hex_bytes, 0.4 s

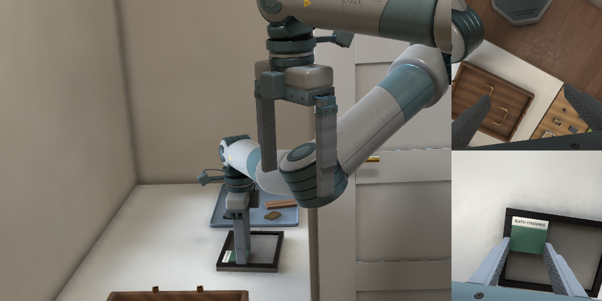R -1 675 1344, 0 100 0, 18 0 98, 59. L 84 307 855, 0 100 0, 51 0 -86, 128. Base. Camera 706, -2 29 96, 100 7 0

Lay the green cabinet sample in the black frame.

7FD8027FC8008008006F6800800800800800800000800800800
